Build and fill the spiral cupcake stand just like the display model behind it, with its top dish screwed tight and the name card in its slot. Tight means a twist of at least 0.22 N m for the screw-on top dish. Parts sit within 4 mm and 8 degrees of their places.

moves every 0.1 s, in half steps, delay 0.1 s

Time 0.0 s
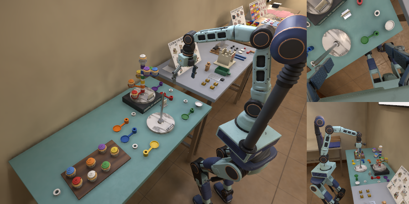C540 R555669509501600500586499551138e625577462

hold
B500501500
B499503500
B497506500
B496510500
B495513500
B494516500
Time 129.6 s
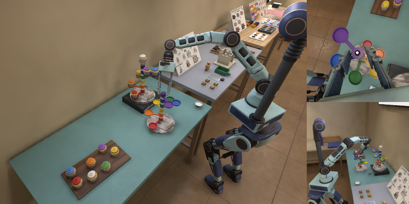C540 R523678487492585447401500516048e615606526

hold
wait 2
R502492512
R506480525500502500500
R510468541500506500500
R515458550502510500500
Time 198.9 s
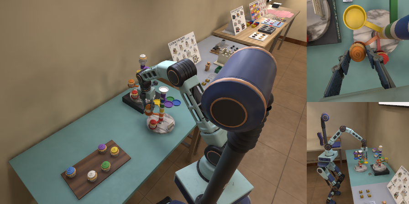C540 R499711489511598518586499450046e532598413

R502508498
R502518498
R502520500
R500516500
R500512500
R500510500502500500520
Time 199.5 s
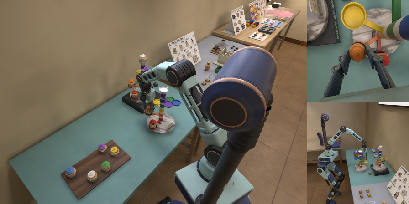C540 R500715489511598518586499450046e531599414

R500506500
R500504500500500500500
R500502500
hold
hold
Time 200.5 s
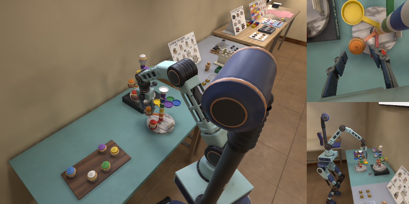C540 R497709484510598519587500451066e532596411

R454470418502490498500
R447486408502488498500
R447500407502486498500
R446506405502484498500
R444506403502482498500
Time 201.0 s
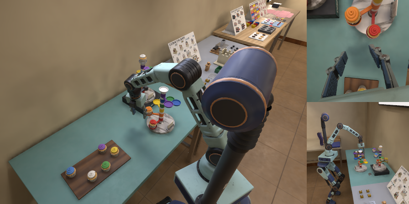C540 R485704461509597522592500460066e532590397

R447508407504480497500
R445510407504476499500
R445514407504474499500
R447516407504474499500
R447520407504472499500
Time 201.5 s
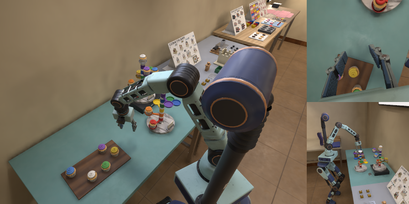C540 R470707435506596528598500481066e529588385

R445522409504470499500
R448532418506468499500
R454542432506468501500
R467548454504474501500
R478548475502480502500
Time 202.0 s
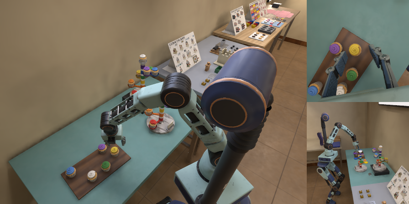C540 R456715414497594533600500509066e522591374

R487540492502488500500
R494530501
R499516504
R500504502
R500500500
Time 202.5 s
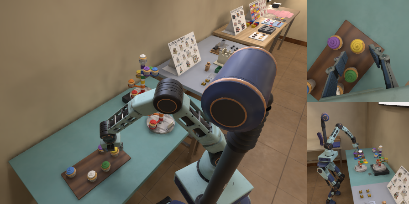C540 R454723412495594534599499517066e517596373

hold
R500502502
R499516506
R497532510
R498540514
R498538514
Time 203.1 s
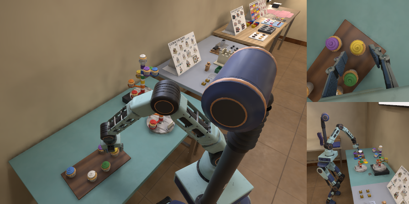C540 R453728414495594534599499516066e514598373

R498532512500498502500
R499526510500498502479
R499516506
hold
hold
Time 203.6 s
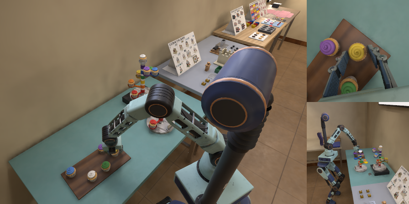C540 R453735416494594534598500517052e510603374

R500500500
hold
hold
hold
R500488500500500500490
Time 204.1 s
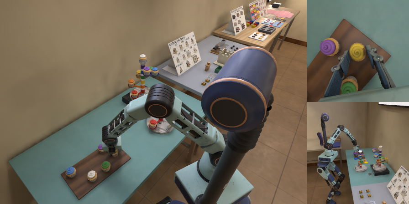C540 R453735416494594534598500517046e510603374

R500476500
R500464500
R500460500500500500505
R500460500
R500470500
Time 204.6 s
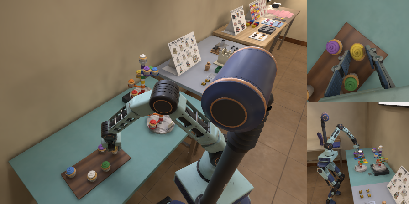C540 R453727416494594534598500517048e514599375

R500484500500502498497
R500494500
R500500500500500500500
hold
hold
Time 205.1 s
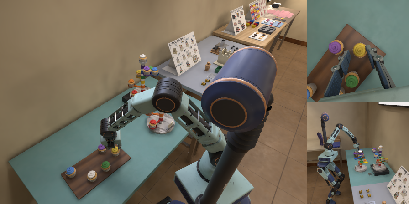C540 R453724416494594534599500517047e516597375

hold
R503484506
R504466516500502500500
R510454531496512501500
R516448544492526499500
R527446565490540499500
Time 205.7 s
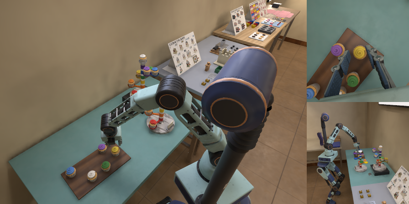C540 R454718420495594534599500513047e519594377

R538450582488548500500
R550458596486554502500
R557464603484556504500
R559468603484554504500
R559470605487552506500
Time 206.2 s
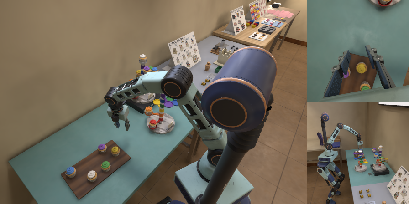C540 R465705442506598521595501469047e525592389

R559474603489550506500
R561474605491550507500
R563476604491548507500
R566478600491546509500
R570480599493544509500
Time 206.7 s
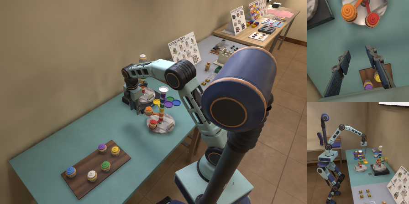C540 R481698470507600506570500428047e529595405

R574482597495542509500
R581488592495540509500
R586494583497538510500
R584504569499534508500
R581510559499530508500
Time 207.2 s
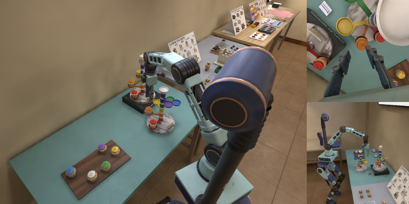C540 R502694495499600499537500407047e537599420

R565522545499524506500
R545530530501518504500
R527532516500510502500
R513526506
R505516503
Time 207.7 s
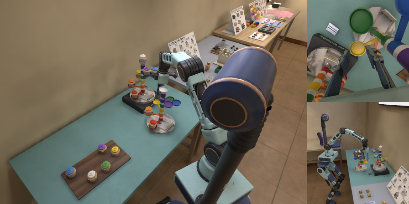C540 R517699506493600499517500401047e543602427

hold
R500500500
hold
R500498500
R500486500501500494500
R500476500501500490500
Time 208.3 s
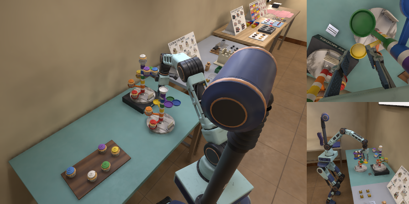C540 R518702507493600499517500402047e543603428

R500474498501500490500
R502478498501500492500
R502486500499500494500
R500496500
hold
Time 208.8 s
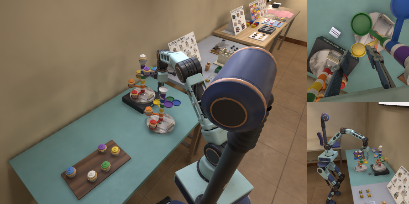C540 R518696506501600499517499401047e540602426

hold
R500494498501500496500
R500488498503500490500
R498482498502500486500
R498480500500500484500
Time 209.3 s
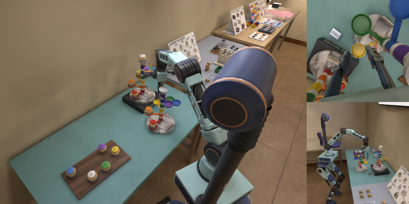C540 R518694506505600500517499401047e539603426

R498482500500500486500
R500488500501500490500
hold
R500498500
hold
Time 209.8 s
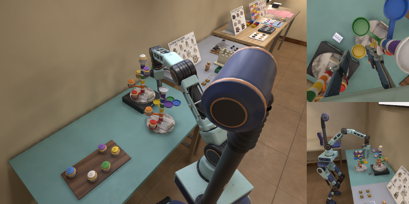C540 R518690506515599500517498401047e535605425

hold
R500508500
R500518500
R500520500
R500516500
R500514500
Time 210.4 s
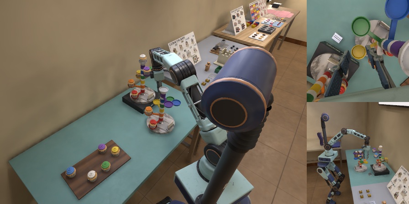C540 R518693506515599500517498401047e535606426

R498512500500500500519
hold
R500504500
hold
hold
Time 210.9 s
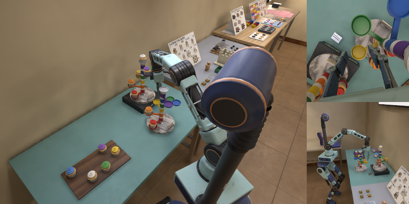C540 R518696506515599500517498401065e534606426

hold
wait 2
R503484508
R504470514
R485464506502500498500
R456466490502498498500
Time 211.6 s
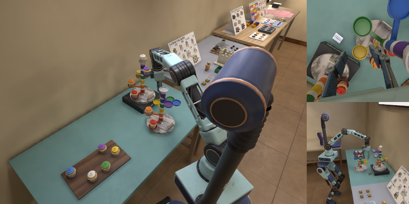C540 R518692508515599500517498401066e535606427

R429484468500496498500
R414504451500494498500
R409518440501494496500
R411522438501496496500
R415524439502494498500
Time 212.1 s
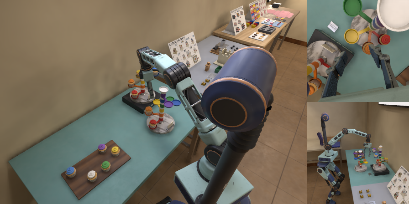C540 R500690498518598502521498402066e527607421

R415524439500494498500
R418524433499494496500
R422526430501492496500
R427524423502492498500
R434522418502492498500
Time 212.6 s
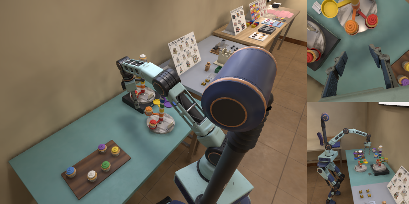C540 R477697481521598504526499404066e516610411

R443520413501492496500
R451520408501492496500
R454520403501492496500
R456520401501490496500
R458520401501490496500
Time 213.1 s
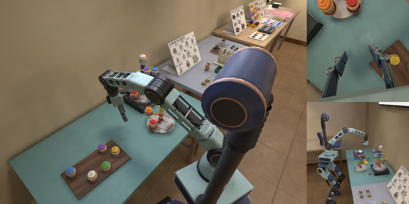C540 R462703456524597508534500406066e509610398

R462520402501490496500
R462524400503490494500
R462528404503490494500
R467536410501488496500
R477544420501490496500
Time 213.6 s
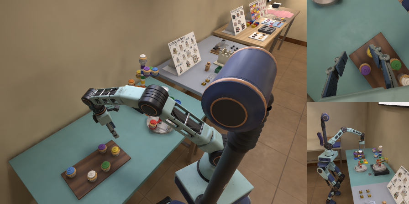C540 R451709429528595514543500410066e504611383

R486548443501492496500
R495550466502494498500
R502542486502496500500
R505532493500498500500
R502516500e497504508
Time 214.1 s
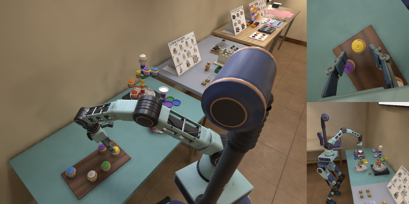C540 R448721416530594518549501413066e500617375

Re501500510
R500498500500500500500
R500498500
R500502502
R505516503
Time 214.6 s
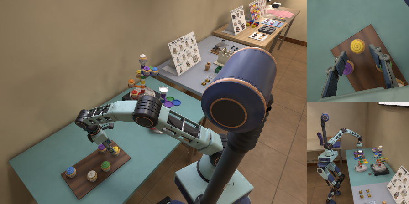C540 R449723416530594518549501413066e500617376

R511530507
R513540508
R513540508
R511536507
R509528505
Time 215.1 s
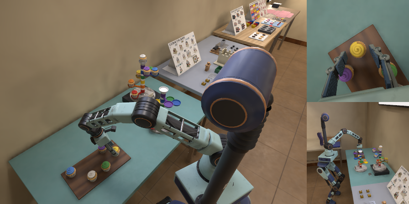C540 R451731417530594518549500413066e498620377

R504516501
hold
hold
R500500500500500500479
hold
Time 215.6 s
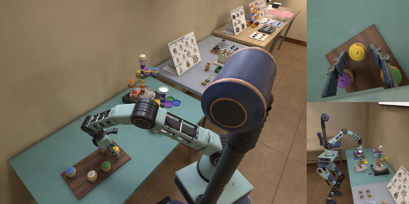C540 R452735418530594518549501413066e498621377

hold
hold
hold
hold
hold
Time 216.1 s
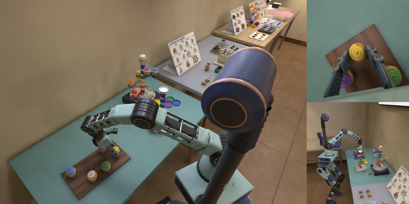C540 R452735418530594518549500413047e498621377

hold
hold
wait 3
R500490500
R500476500
R500464500
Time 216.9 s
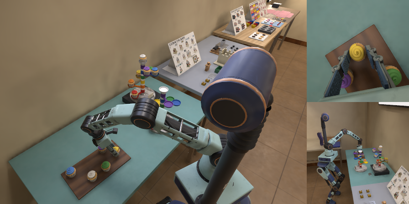C540 R452734418530594518549500413045e498620377

R500460500
R500460502
R500468502
R500482500
hold
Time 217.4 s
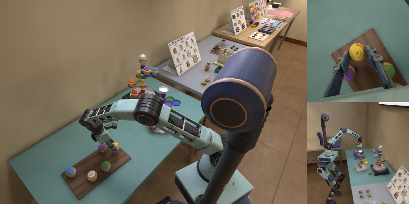C540 R452724418530594518549501413045e501615377

hold
hold
R503484506
R506468511
R512454525500502500500
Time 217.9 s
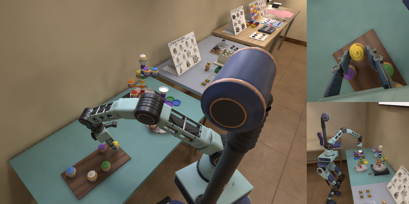C540 R452722419530594518549501413045e501614377

R520448540500504500500
R530448558500508500500
R542450571500510500500
R547456578500510500500
R552460580500512500500
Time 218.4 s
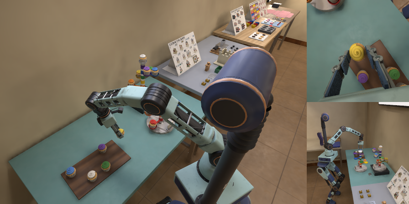C540 R460708433531594516544501410045e507607382

R552464582500512498500
R552464584500510498500
R552466582500508500500
R554468581500510500500
R554468583500510500500
